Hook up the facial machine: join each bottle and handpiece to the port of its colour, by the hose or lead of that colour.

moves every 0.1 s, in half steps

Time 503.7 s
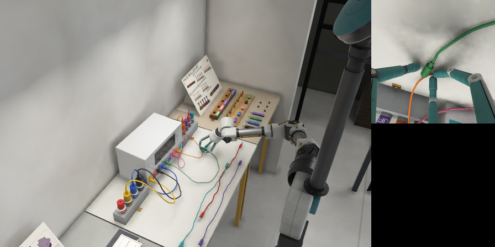C538 R524866656456586524439491421019t500466699i506504699m494503699e641787604

R511502492
R514502491t500502500
Rt500501501
Rt500500501
Rt500498501
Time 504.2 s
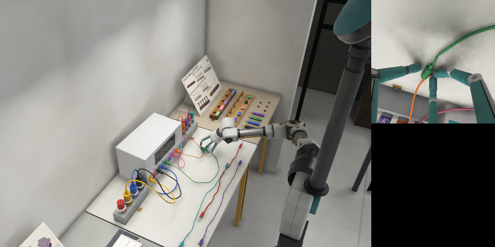C538 R525866656455586525439492421018t500468700i506504699m494503699e642787604

Rt500497500
Rt500495500
Rt500494500
Rt500503500i499499500m502499500
Rt500505500i497498500m504498500
hold
Rt500505500
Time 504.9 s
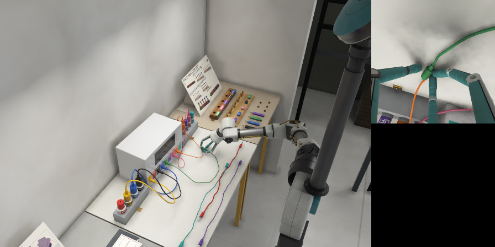C538 R526866656456586525439492421015t500470699i505502700m495502700e642787604

Rt500505500
Rt500505500
Rt500505500
Rt500505500
Rt500504500
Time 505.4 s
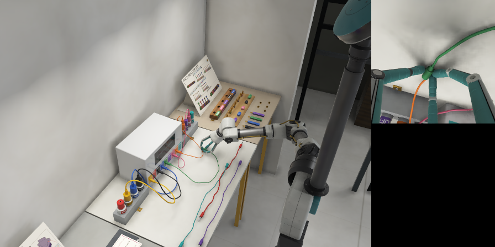C538 R526866656456586525439492421010t500476699i505502700m495502700e642787604

Rt500505499i492496497m509496497
Rt500518494i476487488m524487487
Rt500530488i463479477m538479476
R500492496t500532487i459477473m541477472
R500484496m541477473
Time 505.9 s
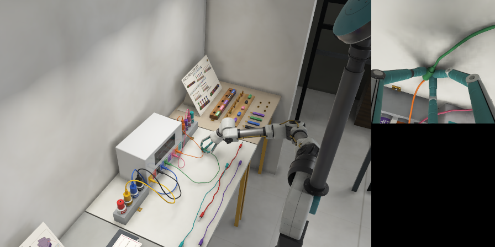C538 R526866655456586524439491421005t500480697i504502699m497501699e642787604

R499474497495506502500t500523492i467482480m533481480
R500468500488512505500t500520494i470483483m530483483
R500460500480520507500
R502454501474526511500
R503448499471532512500
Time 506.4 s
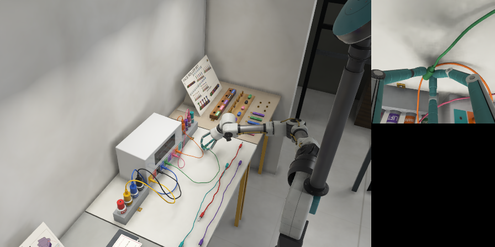C538 R526860655454587520432480430006t500480698i504502699m497501699e643785605

R503444499468534512500
R501442498466536513500
R501440498466536513500
R503442499466536513500
R503442499466536513500
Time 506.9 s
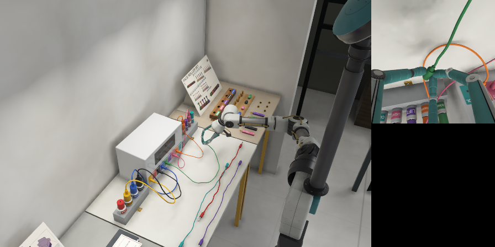C538 R526849655451586512420460455006t500480698i504502699m497501699e644781606

R504442500466536513500
R503442499466536513500
R503442499466536513500
R502442501465536515500
R500444500465536515500
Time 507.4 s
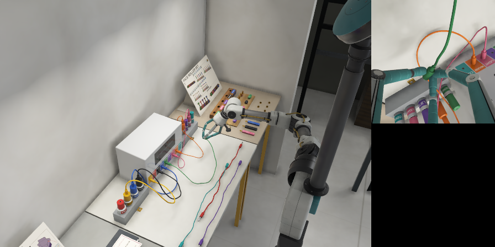C538 R525838655445583505417445487006t500480698i504502699m497501699e646778607

R497446501465536515500
R495450502466536513500
R491450504466536513500
R488452505466536513500
R485454508466536513500
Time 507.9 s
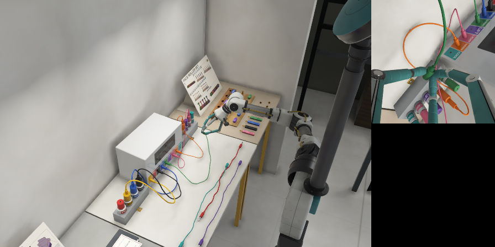C538 R523829656438578500424439521006t500480698i504502699m497501699e647776607

R482458508466536513500e489496503
R479460509466536513500
R476462510465536515500
R473462513465536515500
R470466513465536515500
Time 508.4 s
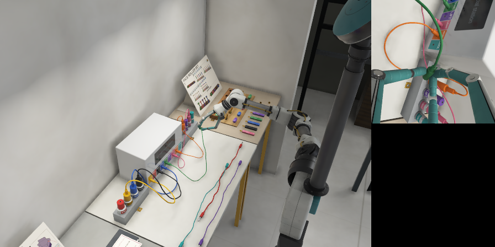C538 R518821659430572498439442553006t500480698i504502699m497501699e645775607

R465468515466536513500
R462470516466538513500
R459470517467538514500
R457472517467538514500
R456474519467536514500
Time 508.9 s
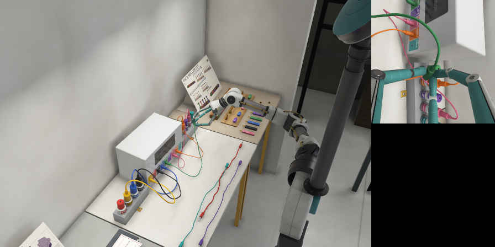C538 R510815663424565501461453579006t500480698i504502699m497501699e640778607

R454476518466536513500
R456480519466536513500
R457486517466538513500
R459490517466538516500
R460496515466538516500
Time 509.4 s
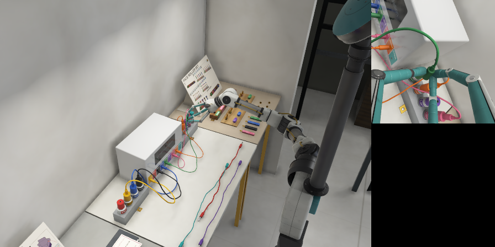C538 R501812668419558506486471595006t500480698i504502699m497501699e633781607

R462500516466536516500
R463504514466536513500
R464506512467536514500
R467510511470534513500
R470512509474530511500
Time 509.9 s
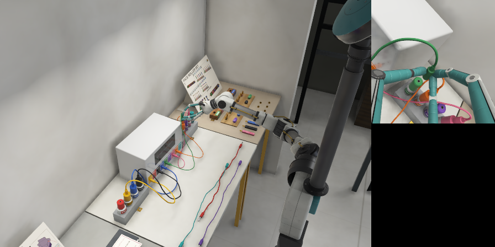C538 R493814672416552513511493599006t500480698i504502699m497501699e628785606

R476512507477524508500
R479508505483518507500
R487504502488512505500
hold
hold
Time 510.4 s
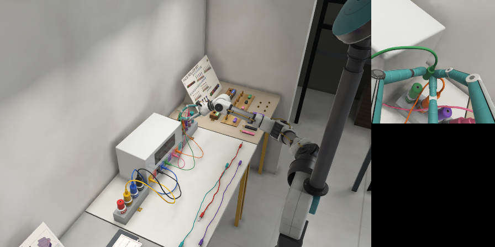C538 R490816673415551516521504598006t500480698i504502699m497501699e624787605

hold
hold
R498526495504500497500e495504497
R498550492505500496500
R499558493505500496500
R498546495
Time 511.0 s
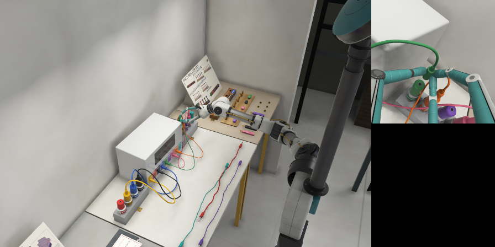C538 R489822673416552517522502598006t500480698i504502699m497501699e624789604

R500530496
R501520494
R501514494
R502514496500502500500
R502512496500506500500
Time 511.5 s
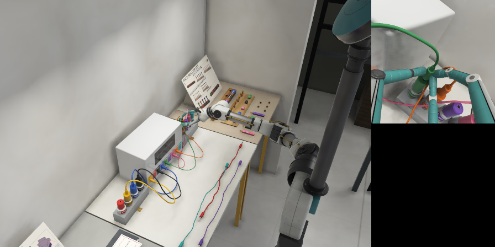C538 R489827673416552518522502598006t500480698i504502699m497501699e623791603

R503514495500512500500
R501516494501514498500t500524492i466481480m533481480
R501518494501514498500t500527490i462479477m537479477
Rt500530488i458477473m540477473
hold
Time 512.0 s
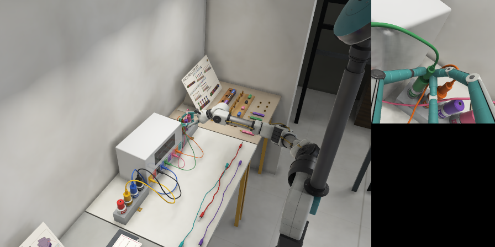C538 R489828673418551524529502596005t500480697i505501699m499501699e625793602

hold
hold
hold
hold
R503516499499496497500
R504520502499488497500
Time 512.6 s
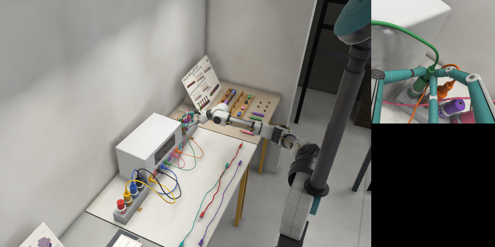C538 R489828673417551524529502596005t500481697i505501699m499501699e625793602

R503524506499478497500
R502526508500470496500
R500528509500470496500i457478473m538477474
R499528506500474496500
R500528500500496496500e488494501
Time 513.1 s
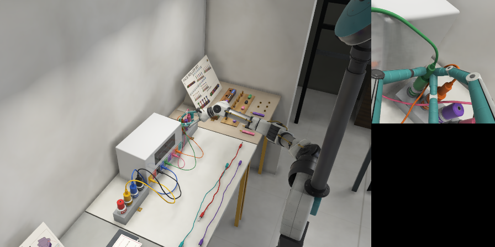C538 R489829674414551510513502599006t500480697i507500700m501500698e618790603

R503528495500518496500
R504526488500534496500
R504524488500534496500
R500512491501516498500
R498500495501494498500
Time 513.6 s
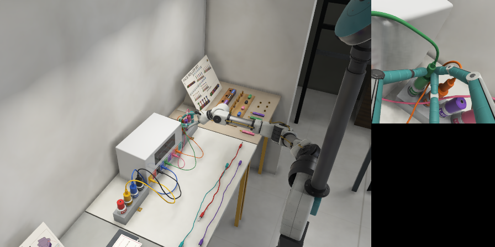C538 R490830674417551523528502596009t500482696i510500701m504501697e624791603

R498498499501486498500m533478476
Re490482506
Ri453478471
hold
hold
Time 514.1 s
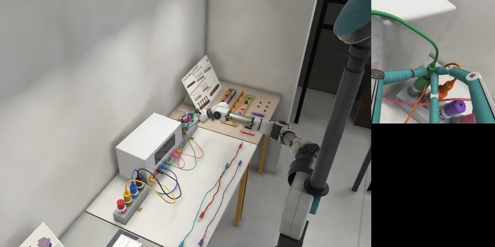C538 R489830674416552518522502598009t500482696i510500701m504501697e624788604

hold
R503496495
R504494493
hold
R504494493
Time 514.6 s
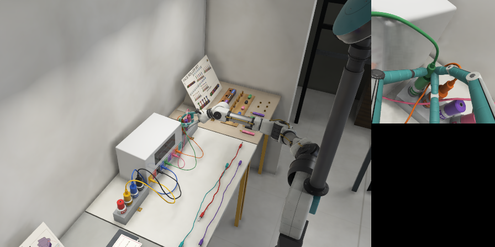C538 R489829673416552518522502598009t500482696i510500701m504501697e624788604

Rt500521493i461483478m525482483
Rt500518495i464485481m522484486
hold
hold
hold
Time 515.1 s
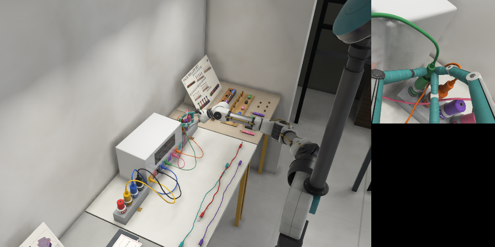C538 R490829673416552518522502598009t500481697i510500701m504501697e625788604

Rt500492500i493501496m492501501
Rt500487500i504508498m487504502
Rt500488500i504507499
Rt500492501
Rt500499502
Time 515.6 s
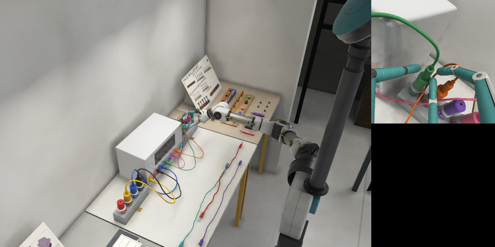C538 R490829673416552518522502598026t500467697i513507700m491505699e625788604

Rt500501502
hold
Rt500501501
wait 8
R516486491
R533476489
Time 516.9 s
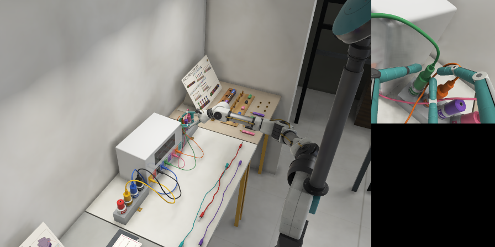C538 R490829673417552518522502598025t500469699i513507700m491505699e625788604

R554460484
R568448480501498498500
R564442478504492493500
R554442479508486486500
R538448484512478477500
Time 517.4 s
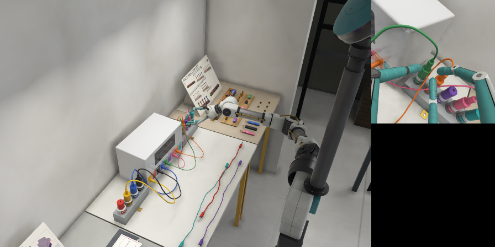C538 R502820670418555516518498598025t500469699i513507700m491505699e638782606

R525454488518474471500
R516458488520470468500
R511460488521470466500
R508458489519468465500
R507456488520468463500
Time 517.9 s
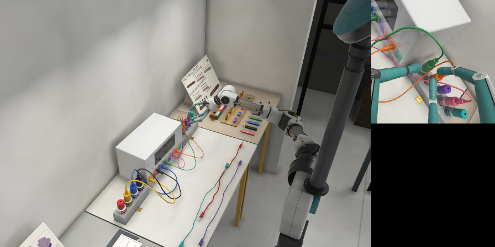C538 R506813668429570509496483599025t500469699i513507700m491505699e633776608

R506456489520468463500
R502456488522470464500
R501456489521470466500
R499458490521470466500
R496458491521470466500
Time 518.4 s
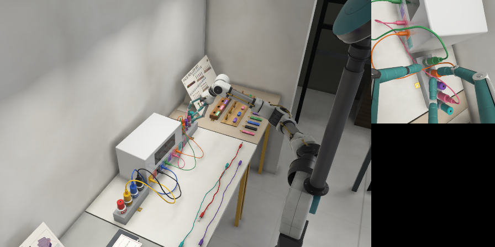C538 R507806666446584507470474592025t500469699i513507700m491505699e620769609

R494458490522470464500
R490458490522470464500
R490458490522470464500
R487458491521470466500
R487460491521470466500
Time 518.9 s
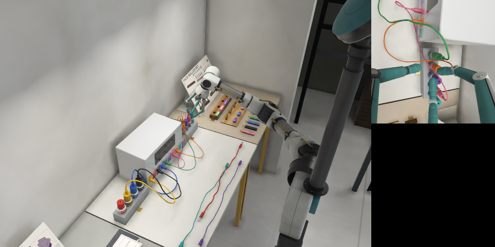C538 R506800666466593510446472579025t500469699i513507700m491505699e604761607

R485462490517472468500
R487466491517476473500
R489472492514480478500
R492478493512484482500
R497484496
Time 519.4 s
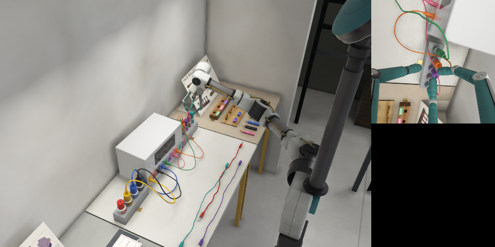C538 R504794665480597515430475567025t500469699i513507700m491505699e592754603

hold
hold
hold
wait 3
R501496494
R500496491 B501498500
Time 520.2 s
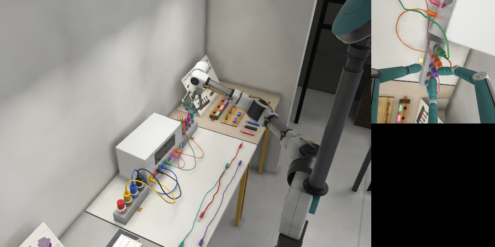C538 R504794665482597516429475566025t500469699i513507700m491505699e590753602

R500498487 B501497500
R500498487 B501496501
R503500486 B501495501
R501496482 B502493501
R500498479 B502493500
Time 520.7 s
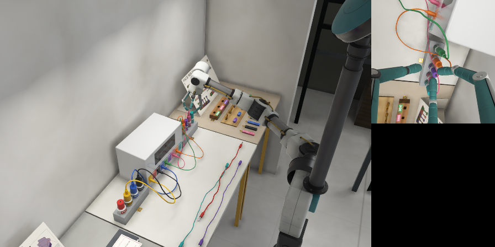C538 R504794666481597516429475566025t500469699i513507700m491505699e591753605

R501498478 B503492500
R500496475 B503491501
R499496472e507500504 B503490501
R500498470 B503489501
R499496468 B503489501
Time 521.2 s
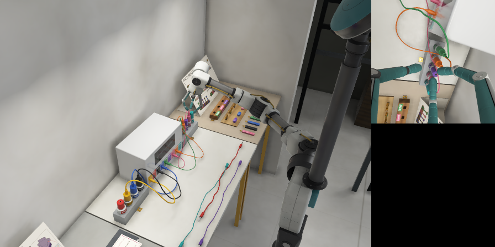C538 R504794666481597516429475565025t500469699i513507700m491505699e594754611

R498496465 B503488501
R498498465 B504487501
R498496462500502500500 B504486501
R498498462 B504486502
R499498461 B504485502
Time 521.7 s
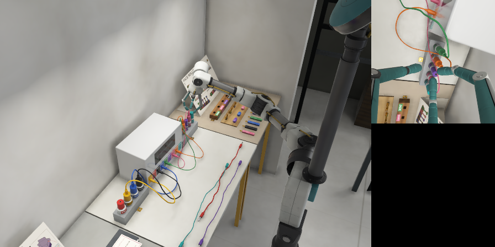C538 R504794666481597516429475566025t500469699i513507700m491505699e597756619

R498496458 B505485501
R498496458 B505484501
R499496456 B504484502
R498496453 B504483502
R498498453 B505484501
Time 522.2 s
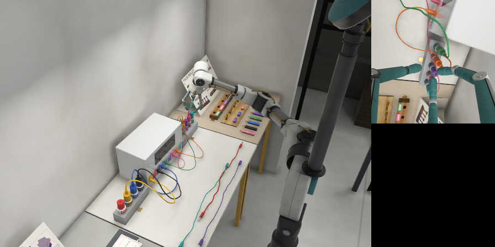C538 R504794666481597516428475565025t500469699i513507700m491505699e599758628

R497496455 B505483501
R495498454 B505483502
R496496452500502500500 B505483502
R498496453 B505483501
R498498453 B505483501
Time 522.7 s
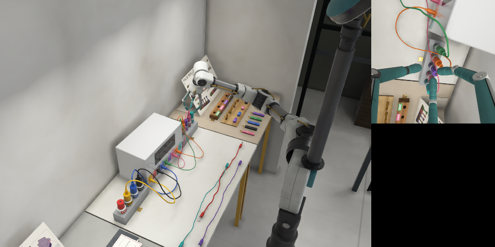C538 R504794667481597517429475565025t500469699i513507700m491505699e601760637

R498498453 B505483502
R497498455e500502500 B505483502
R497496455e497498501 B504484502
R498496458 B504484501
R499496456 B504484501
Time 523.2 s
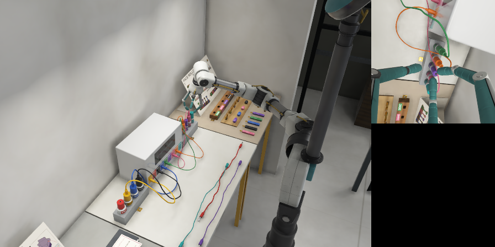C538 R505794667481597517428475565025t500469699i513507700m491505699e602760646

R498496458 B505485501
R497498460498502499500 B505486502
R497498460 B504486502
R497496460 B504486501
R499496463 B504487501
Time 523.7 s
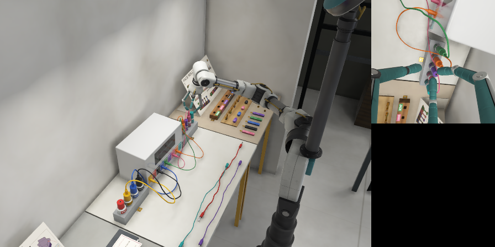C538 R505794667482597516428476566025t500469699i513507700m491505699e602761653

R499496468 B504488501
R497498467 B503489501
R497496467 B503489501
R498496470 B502490501
R498496474 B502491501
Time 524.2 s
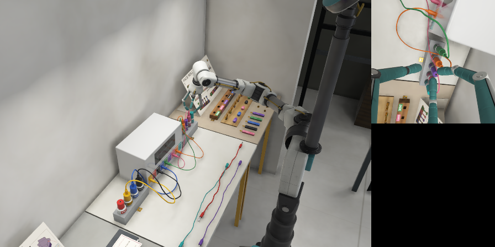C538 R504794666482597516428476565025t500469699i513507700m491505699e601762659

R501498478 B502492501
R501496478 B502493501
R499498481 B502494500
R501498482 B502495500
R499498486 B501496500
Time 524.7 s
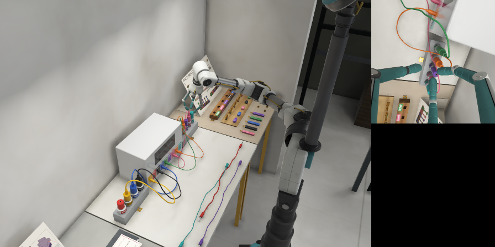C538 R505794666482597516428476565025t500469699i513507700m491505699e601762662

R499498488 B501498501
B501499500
R500496491
hold
hold
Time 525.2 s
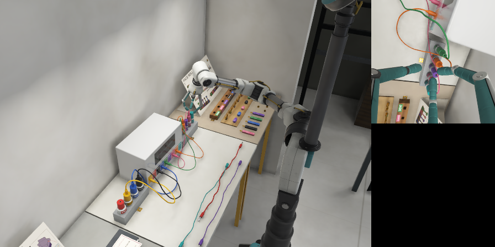C538 R504794666482597516428476565025t500469699i513507700m491505699e600762662

hold
hold
R479508505494504494500e477480492
R456518515487510486500e452458479
R435526524481514481500e422442463
R426534528480516478500
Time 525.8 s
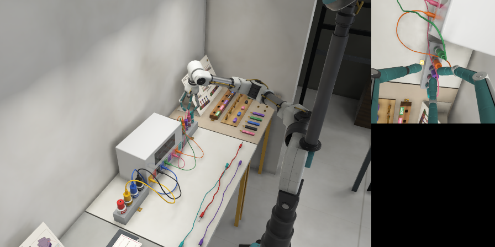C538 R499797667488599511429484569025t500469699i513507700m491505699e594757660

R431542527481516481500
R440552522483514482500
R458566514488510489500
R476576507
R490582501
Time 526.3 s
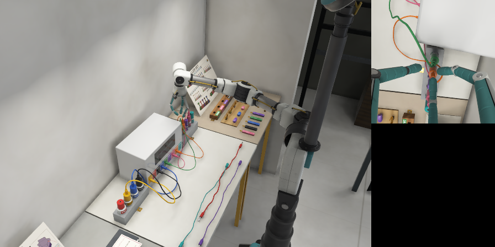C538 R489808671500600500435500576025t500469699i513507700m491505699e577754648

R497580501
R499570497
R499556497
R500536496
hold
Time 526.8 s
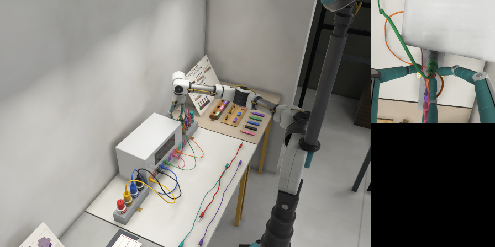C538 R488822671500600500435500576025t500469699i513507700m491505699e577762647

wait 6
R504498497
hold
hold
R504498497
hold
hold
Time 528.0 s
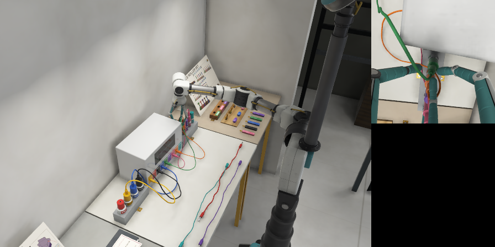C538 R488823672500600500435500576025t500469699i513507700m491505699e577762648

R501498494
R500498491
hold
hold
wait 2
Rt500510502i492496500m503498501
